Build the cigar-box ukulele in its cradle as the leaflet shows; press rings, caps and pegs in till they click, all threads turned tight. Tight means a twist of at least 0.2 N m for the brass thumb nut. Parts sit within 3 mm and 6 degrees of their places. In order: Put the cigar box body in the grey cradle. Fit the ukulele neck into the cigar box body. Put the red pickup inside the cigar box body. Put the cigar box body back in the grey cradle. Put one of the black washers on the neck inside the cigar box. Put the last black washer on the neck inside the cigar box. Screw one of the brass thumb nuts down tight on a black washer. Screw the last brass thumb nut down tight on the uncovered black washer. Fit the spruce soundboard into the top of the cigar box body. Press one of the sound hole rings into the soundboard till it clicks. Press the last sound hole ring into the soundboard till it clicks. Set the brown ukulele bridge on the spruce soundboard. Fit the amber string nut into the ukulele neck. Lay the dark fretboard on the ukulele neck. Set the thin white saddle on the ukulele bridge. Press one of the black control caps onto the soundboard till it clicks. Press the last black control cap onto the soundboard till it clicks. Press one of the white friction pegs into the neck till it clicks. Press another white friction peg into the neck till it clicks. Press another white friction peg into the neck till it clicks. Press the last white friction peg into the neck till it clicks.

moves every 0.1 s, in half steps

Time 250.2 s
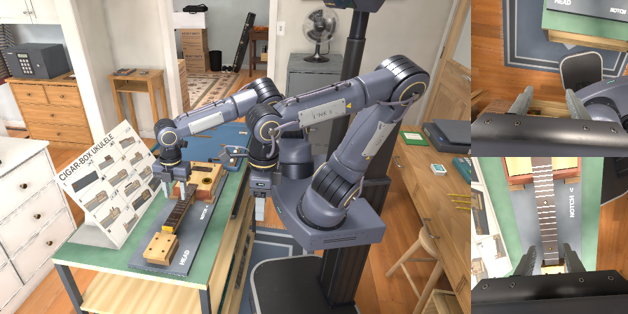C531 R450651451500600500597500477047e518578480 L515621398500600500516500599058e586548419

R496502502
hold
hold
B500504500
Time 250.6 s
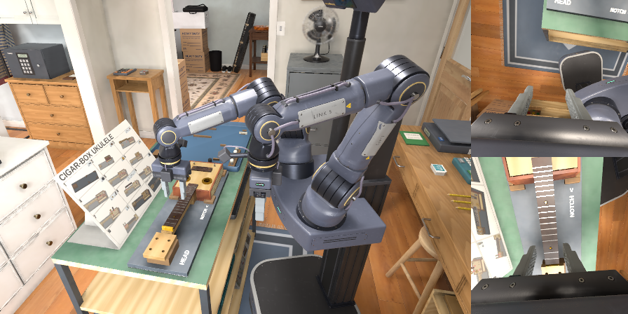C531 R450651451500600500597500477047e518578480 L515621398500600500516500599058e586548419

B500516500
L497502500 B499531500
B499545499
L495504497 B499555500
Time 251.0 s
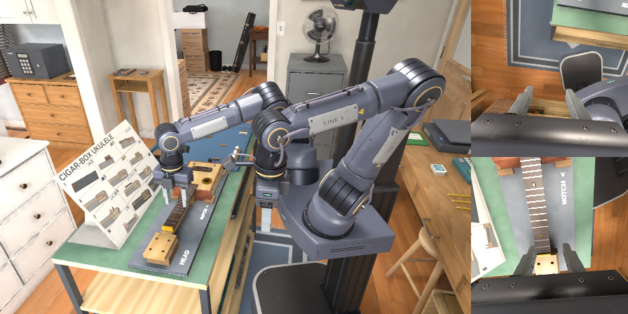C531 R453650438499600499597501476047e520578469 L518620385499600500517500599058e587548407

R491506491501500498500 B500558501
B500558500
B499553498
B498543498
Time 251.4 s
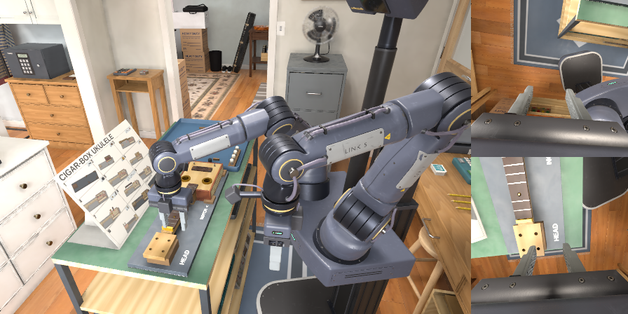C531 R455651414500600500597500476047e521581445 L520621360500600501517499599058e588548381

B498529499
R494500505 B499514499
hold
hold
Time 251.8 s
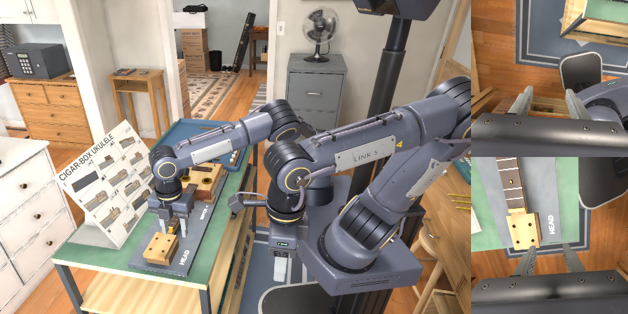C531 R456651410500600500597500476047e522581437 L521621356500600500517500599058e589548373

hold
hold
hold
hold
hold
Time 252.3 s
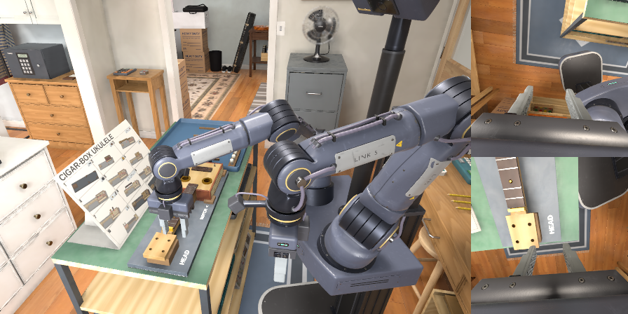C531 R456651409500600500597500476047e522581437 L521621355500600500517500599058e589548373

R498494516500504500500 L495502504500500500500
R506486536500508500497
R514482566500512500500 L496502502
R520484593500518500500
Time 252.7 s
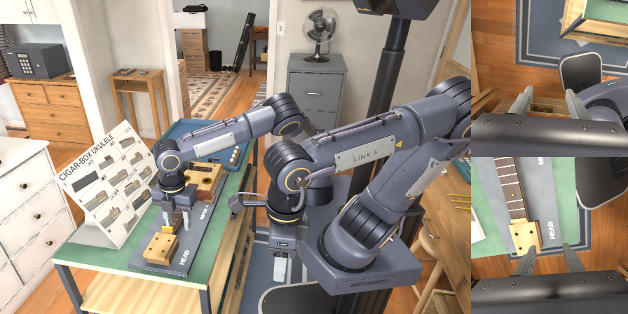C531 R458649417500600500596500471047e525575440 L521621356499600501517499599058e589548373

R523486612501522498500
R526490622501524498500
R527494627501526498500e568432549
R527496625501526498496e567440548
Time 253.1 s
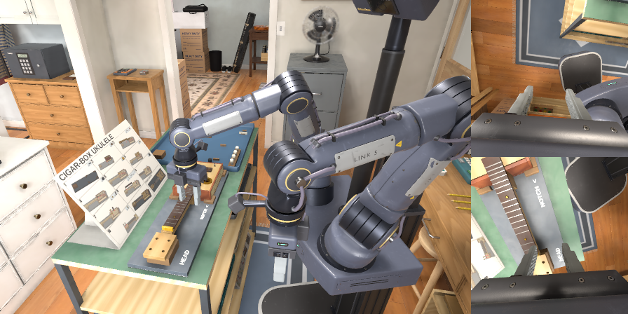C531 R465646445500600499588500453040e533562451 L521621356499600501517499599058e589548373

R527496625501526498500e562444551
R527498627500526500500
R529498629502526501500
R528500626503524500496
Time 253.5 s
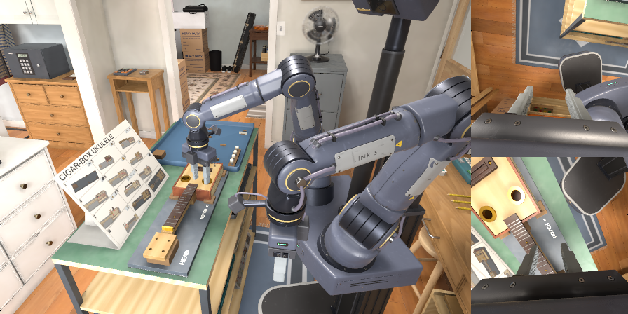C531 R471645468500600499579500439040e535557459 L521621356499600501517499599058e589548373

R527500627503524500500
R524500628501526498500
R525500626501526498500
R525500626503526500497
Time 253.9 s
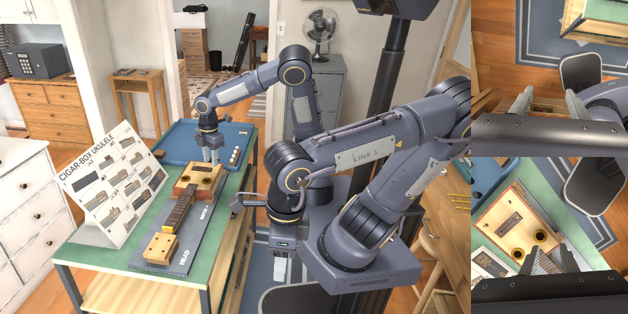C531 R477645495500600499567499426036e536552470 L521621356499600501517499599058e589548373

R524500628503526500500
R524502628503524500500
R525502631503524500500
R525502626502526501496
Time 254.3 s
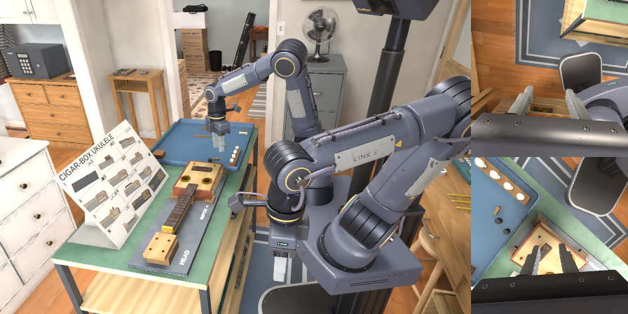C531 R483645522500600499552499415033e533551482 L521621356499600501517500599058e589548373

R526504629502526501500
R525506631503526500500
R524506628503524500500
R526506629503524500497
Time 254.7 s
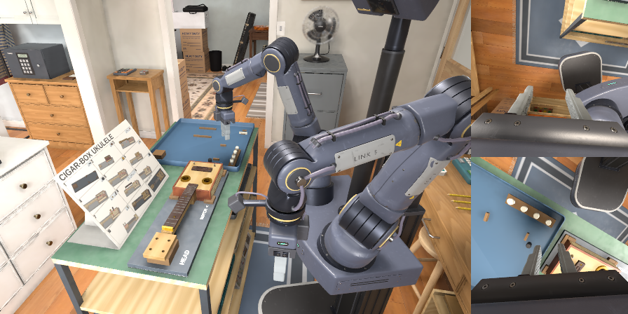C531 R490645548500600500536500407029e528552495 L521621356499600501517500599058e589548373

R528508630501526498500
R527510627501526498500
R528512626502524501500
R530514627502524501496
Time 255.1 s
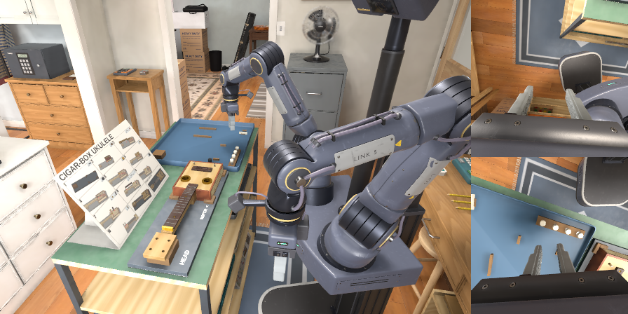C531 R497648578500600499516499401022e517561514 L521621356499600501517500599058e589548373

R530516627502526501500
R527520627503526500500
R527526625503524500500
R527534620502524501497
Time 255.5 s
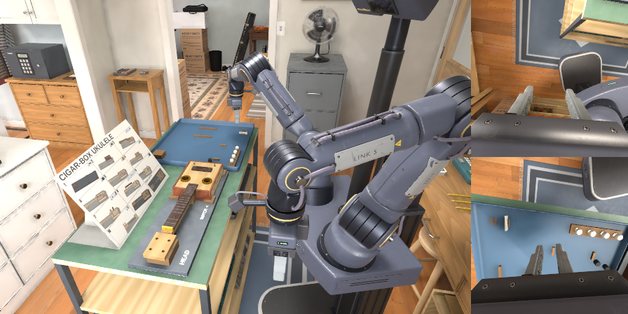C531 R502652601501600499500499400022e511571528 L521621356499600501517500599058e589548373

R529544621502524501500
R528554613502522501500
R522568597502520501500
R517576573502516501500
